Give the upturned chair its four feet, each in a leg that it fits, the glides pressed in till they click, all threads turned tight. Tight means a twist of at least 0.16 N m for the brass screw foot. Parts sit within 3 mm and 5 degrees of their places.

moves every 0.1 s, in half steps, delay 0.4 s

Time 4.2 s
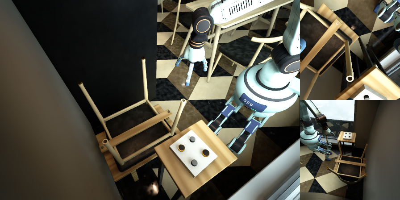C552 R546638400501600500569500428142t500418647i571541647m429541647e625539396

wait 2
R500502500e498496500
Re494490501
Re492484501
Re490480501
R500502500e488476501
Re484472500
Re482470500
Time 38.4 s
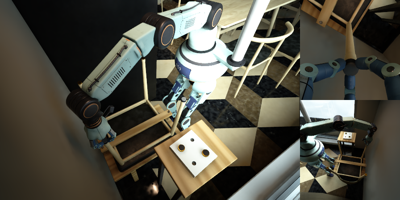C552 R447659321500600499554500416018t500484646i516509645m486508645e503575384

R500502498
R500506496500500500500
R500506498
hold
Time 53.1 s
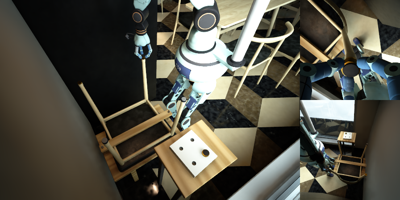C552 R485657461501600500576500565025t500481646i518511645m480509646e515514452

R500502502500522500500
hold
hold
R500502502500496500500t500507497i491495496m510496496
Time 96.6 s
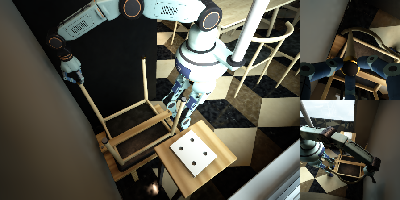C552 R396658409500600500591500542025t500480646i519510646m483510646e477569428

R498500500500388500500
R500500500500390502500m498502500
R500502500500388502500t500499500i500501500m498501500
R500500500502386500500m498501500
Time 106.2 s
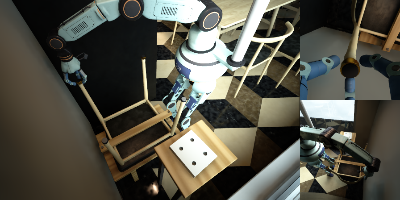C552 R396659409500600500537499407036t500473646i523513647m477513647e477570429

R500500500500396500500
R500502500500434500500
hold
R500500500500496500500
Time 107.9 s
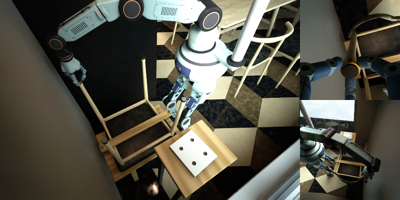C552 R396659409500600500593500464027t500479646i519510647m482511647e477570428

R500500500498612500500
R500500500500614500500
R498498500500612498500
R498498500500612498500
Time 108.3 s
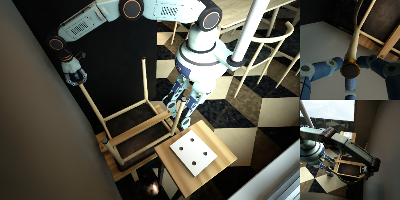C552 R396659409500600500537500407026t500479646i519509647m482511646e477570428

R500500500500612500500
R500500500500612500500i479492489m518489490
R500498500498610500500
R500500500498612500500
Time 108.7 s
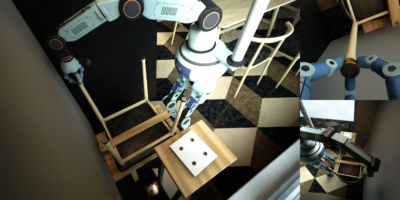C552 R396659409500600500456500410026t500479646i519509646m482511646e477570428

R500500500500612500500
R500498500500612500500
R500500500500612500500
R500500502500612500500
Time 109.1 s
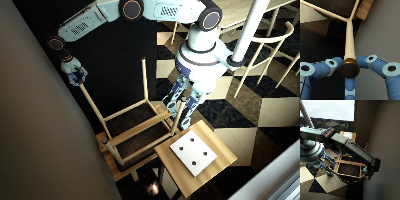C552 R396659409500600500404500471026t500479646i518509646m482510646e477570428

R500498500500612500500
R500500500498612500500
R500500500498614500500
R500498500500612500500
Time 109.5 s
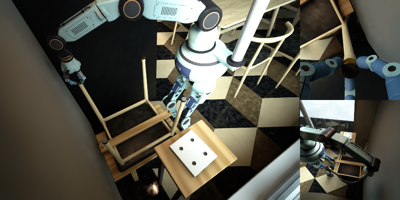C552 R396660409500600500415500552026t500479646i518510646m482510646e477570428

R500500500500610498500
R500500500500612500500
R500498500500612500500
R500500500500612500500
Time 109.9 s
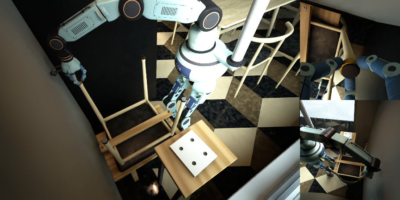C552 R396660409500600500482500598026t500479646i518510646m482510646e477570429

R500500500500604500500
R500498500500566500500
R500498500500526500500
hold
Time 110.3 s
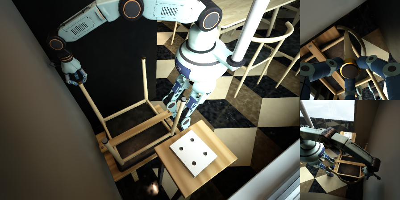C552 R396660409500600500560500580026t500479646i518510646m482510646e477570428

hold
hold
hold
hold
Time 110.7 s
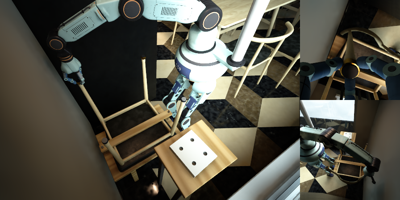C552 R396660409500600500591500541026t500479646i518510646m482510646e477570428

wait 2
R500498500500496500500t500507497i489496496m510495496
R500498500500486500500t500499500i499500500m501500500
R500498500500448500500t500498500i502501500m498501500
R500498500500410500500t500496500i504501500m497502500
R500500500500392500500i503501499
R500500500500386500500
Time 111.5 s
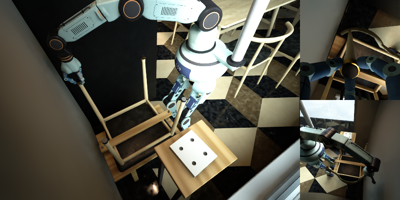C552 R396660409500600500590500543026t500479646i518510647m481511646e477570428

R500500500500388500500i502501500
R500500500500390500500t500499500i501501500
R500500500500388500500
R500500500500388502500
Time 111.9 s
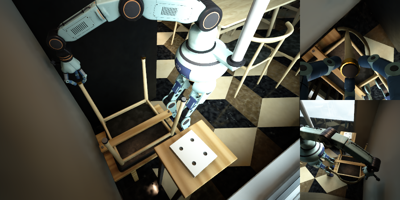C552 R396659409500600500554500584033t500475646i521512647m478512647e477570428

R500500500500388502500
R500500500500388500500
R500500500500388500500
R500500500500386500500
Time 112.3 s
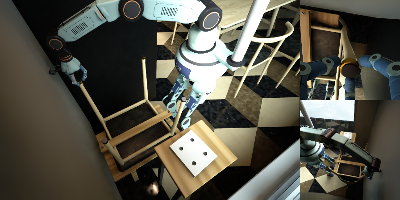C552 R396659409501600500473500596036t500474646i523513646m478513647e477570428

R500500500500388500500
R500502500500388500500
R500500500500388500500
R500500500502390500500
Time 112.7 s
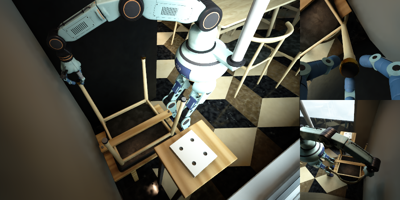C552 R396659409500600500410500544036t500474646i523513646m478513647e477570428

R500500500502388502500
R500500500500388502500
R500498500500388500500
R500500500500386500500
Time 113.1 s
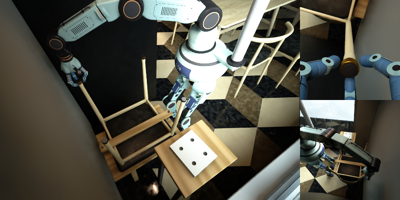C552 R396659409501600499407500463036t500474646i523513646m478513647e477570429

R500502500500388500500
R500500500500390500500
R500500500502388500500
R500500500502386502500
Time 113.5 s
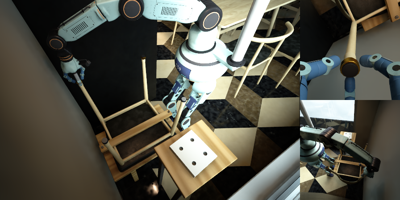C552 R396659409500600500466500406036t500474646i523513646m478513647e477570429

R500500500500388502500
R500498500500388500500
R500500500500388500500
R500500500500394500500
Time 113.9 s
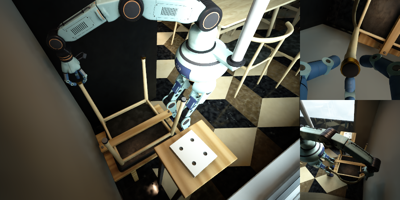C552 R396659409501600500546500411036t500474646i523513646m478513647e476571428

R500500500500434500500
hold
R500500500
R500500500500500502500
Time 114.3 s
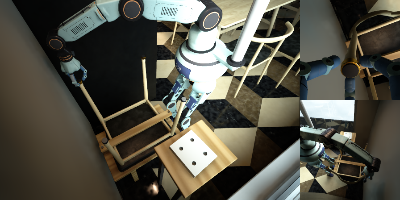C552 R396659409500600500597500475036t500474646i523513646m478513647e477570428

hold
R500500500500500500500
R500500500
Rt500504500i496498500m505497499
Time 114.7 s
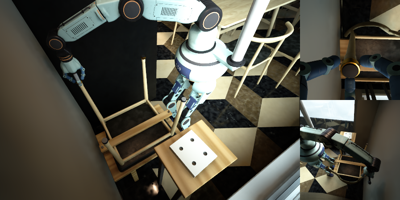C552 R396659409501600500600499504036t500474646i523513646m478513647e477570428

R500500500500504500500
R500500500500508500500t500504500i496498500m505497500
R500500500500510500500t500504500i496498500m500501500
R500500500500516500500t500500501i499500499m501499499
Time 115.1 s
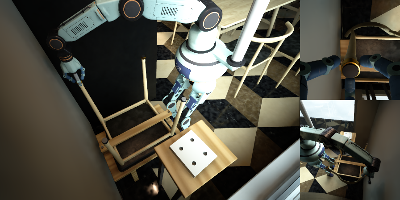C552 R396659409500600500600500505036t500474646i523513646m478513647e477570428

R500500500500552500500t500505498i492496496m509495496
R500500500500590498500t500510495i486493493m515491493
R500500500500608498500m514491493
R500500500500610500500t500511495i484493493m514490492
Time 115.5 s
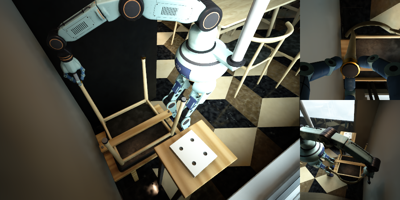C552 R396659409500600500600500500029t500478647i520511647m481511647e477570428

R500500500500612500500t500512495i483493492m516488491
R500500500500612500500t500513494i481492491m517487490
R500500500500612500500
R500500500500612500500
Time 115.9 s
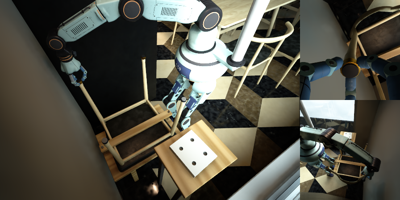C552 R396659409501600500585499447026t500479646i519509646m482511646e477570428

R500500500498610500500
R500500500498610500500
R500500500500612498500
R500500500500612498500
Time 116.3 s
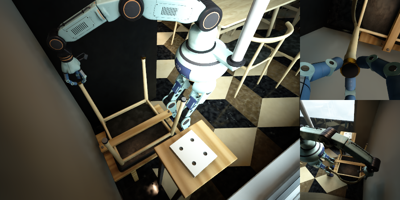C552 R396659409500600500517500401026t500479646i519509646m482511646e477570428

R500500500500612500500
R500500500500610500500
R500500500498612500500t500514494i481493491
R500500500498612500500
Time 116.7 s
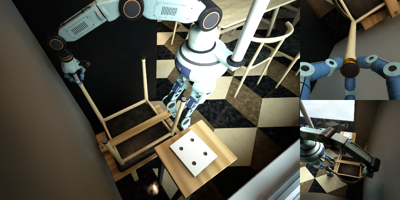C552 R396660409500600500439500421026t500479646i518509646m482511646e477570428

R500500500500612500500
R500500500500612498500
R500500500500612500500
R500500500500612500500
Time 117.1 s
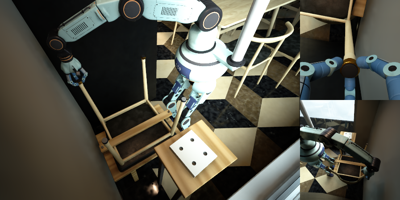C552 R396660409500600500400500492026t500479646i518509646m482510646e477570428

R500500500498612500500
R500500500498612500500
R500500500500612500500
R500500500500612500500
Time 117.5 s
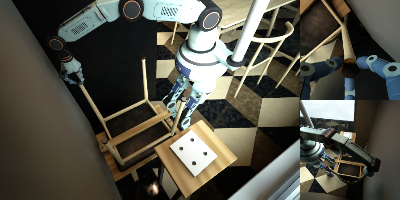C552 R396660409500600500427500568026t500479646i518510646m482510646e477570428

R500500500500612500500
R500500500500612500500
R500500500500612500500
R500500500498604500500
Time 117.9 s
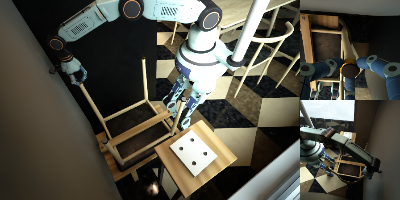C552 R396660409500600500501500600026t500479646i518510646m482510646e477570428

R500500500498566500500
R500500500500524500500
Rt500509496i487497495m512490494
hold
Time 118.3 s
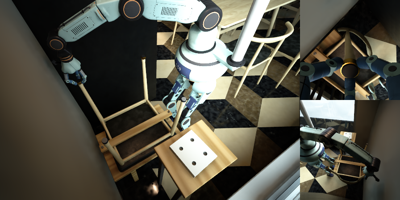C552 R396660409500600500575500566026t500479646i518510646m482510646e477570428

hold
hold
hold
hold
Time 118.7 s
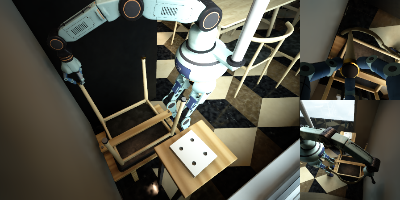C552 R396660409500600500591500541026t500479646i518510646m482510646e477570429

R500502498
hold
Rt500511495i487495494m514490493
Rt500512494i485494493m515489491
R500502500500498500500t500506497i492497497m508494496
R500502500500494500500t500499500i499500500m500500501
R500502500500468500500t500498500i502501500m498501500
R500502498500428500500t500496500i503502500m497502500
R500502500500400500500
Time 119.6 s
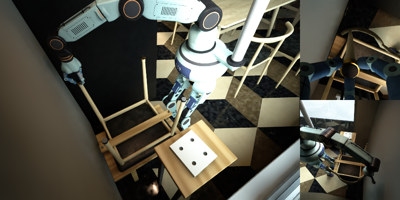C552 R396660409500600500591500541026t500479646i518510646m481510646e477570428

R498500500500392500500t500499500
R500498500500390500500i501500500m499501500
R500498500500388502500t500500501i501500500m499501500
R500498500500388502500i502501500
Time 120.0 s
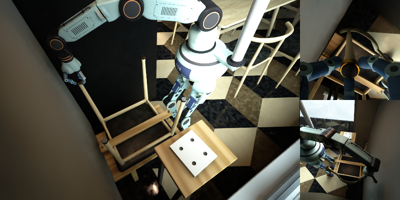C552 R396660409500600500577500564031t500476646i520512646m479511647e477570428

R500500500500390500500t500499500
R500502500500390500500t500499500
R500502502500388500500
R500500502500390502500
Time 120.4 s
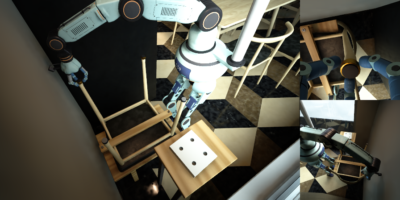C552 R396660409500600500506500600035t500475646i521513646m477512647e477570428

R500500500500390502500
R500498500500388500500
R500500500502390500500
R500500500502390500500
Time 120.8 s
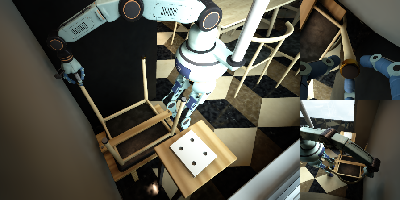C552 R396660409500600500430501572037t500474647i523513646m477513647e477570428

R500500498500388500500
R500500500500390500500
R500500500500390500500
R500500500500390500500
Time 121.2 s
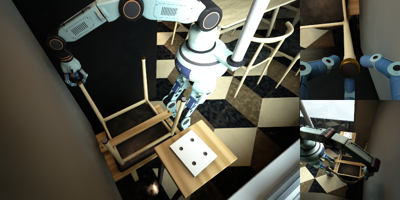C552 R396660409500600500400500498037t500474647i523513646m477513647e477570429

R500500500500392500500
R500500500500414502500
R500500500500456502500
hold
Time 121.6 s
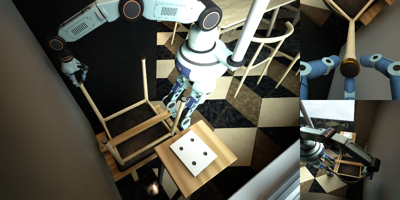C552 R396660409500600500435500424037t500474647i523513646m477513647e477570428

hold
R500500500500504500500t500505500i496498500m505498500
R500500500500508500500
R500500500500510500500t500505500
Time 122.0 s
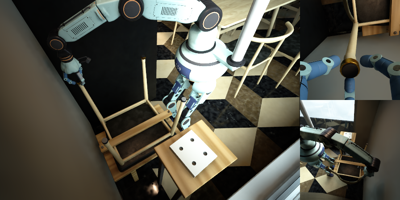C552 R396660409500600500488500401037t500474647i523513646m477513647e477570429

R500500500500516500500t500501500i496498500m505497500
R500500500500552498500t500501499i500499500m501499499
R500502500500590498500t500507497i493496497m507495496
R500502500500606500500t500513494i486493493m514491492
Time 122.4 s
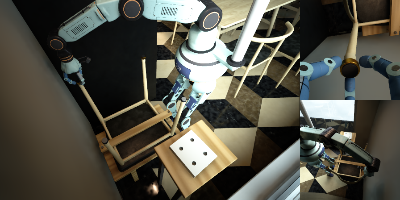C552 R396660409500600500485500401031t500477647i521512646m480511647e477570428

R500500500500608500500t500517493i481491490m518488490
R500500500500610500500t500516493
R500500500500610500500m517488490
R500500500498610500500
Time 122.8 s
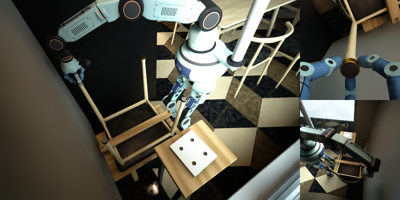C552 R396660409501600500450500414028t500478647i520510646m482511646e476571428

R500500500498610500500
R500500500500610500500
R500500498500610500500
R498500500500610500500
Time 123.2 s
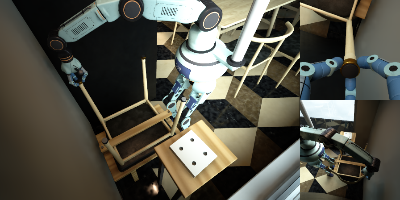C552 R396660409500600500403500476026t500479646i519510646m483511646e477570428

R498500500498610500500t500510496i486495494m510489494
R498500498498612500500t500512495i483496493m510487493
R498500500500606500500t500514494i480497492m511483492
R500500500500580500500t500515493i478500491m512479490
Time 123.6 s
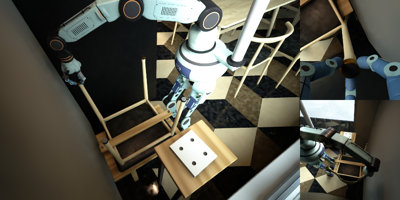C552 R396660409500600500417500555026t500479646i519510646m483512646e477570428

R502500500500552500500i479504492m510475490
R500500500500496500500i478505492m509474490
Ri477508492m507472490
hold
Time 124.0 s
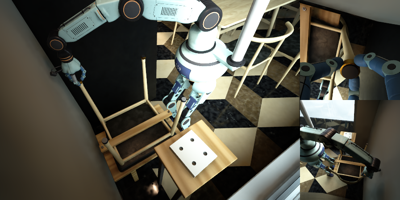C552 R396660409500600500482500598025t500480646i520503645m487517646e477570428

R502500500
hold
Rt501513495i483502493m512479491
R502498500500498500500t500505498i492502498m505493497
